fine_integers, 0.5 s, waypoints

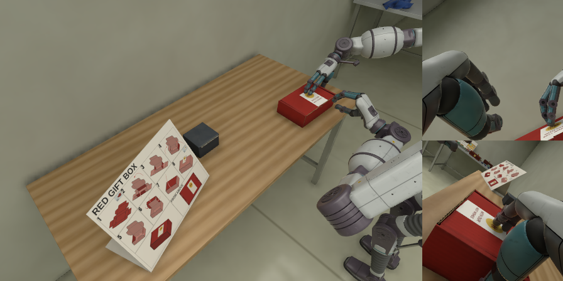R 686 -82 845, 4 40 -91, -2 92 40, 119, tips 21 -12 152, 30 127 154, 6 128 155. L 500 59 949, 91 -1 -41, -41 1 -91, 15, tips 21 -40 153, 30 -76 155, 6 -76 154. Base. Camera 144 1055 1697, 54 -43 -72, -65 -76 -4
68552,-8244,84456,-172,30314,6369,11898,2091,-1177,15244,2992,12746,15407,568,12776,15464,49978,5915,94858,-15015,15214,-9869,1522,2144,-4032,15285,2996,-7585,15470,559,-7603,15439,0,0,0

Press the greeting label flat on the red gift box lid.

68543,-8249,84054,-170,30318,6363,11900,2099,-1175,15254,2985,12771,15399,574,12798,15462,49975,5889,94872,-15014,15216,-9865,1551,2173,-4080,15288,3001,-7608,15477,561,-7619,15444,10,6,0
